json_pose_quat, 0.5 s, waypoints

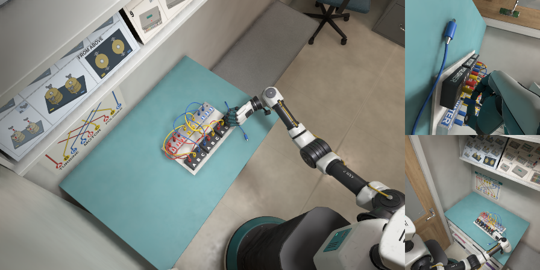R 692 -192 70, 79 42 -45, -46 89 2, 2, tips 18 33 107, 18 55 110, 7 44 66, -10 42 59, -21 41 53. Base. Camera 371 375 1272, 25 -32 -91, -72 -69 5
{"arm": {"position": [0.692, -0.192, 0.070], "rotation": [0.505, -0.199, 0.829, 0.131], "gripper": 0.002, "thumb": [0.018, 0.033, 0.107], "index": [0.018, 0.055, 0.110], "middle": [0.007, 0.044, 0.066], "ring": [-0.010, 0.042, 0.059], "little": [-0.021, 0.041, 0.053]}, "base": [0.000, 0.000, 0.000]}

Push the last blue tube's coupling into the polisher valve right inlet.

{"arm": {"gripper": 0.001, "thumb": [0.018, 0.035, 0.105], "index": [0.019, 0.048, 0.105], "middle": [0.007, 0.044, 0.065], "ring": [-0.010, 0.042, 0.058]}, "base": [0.000, 0.000, -0.001]}
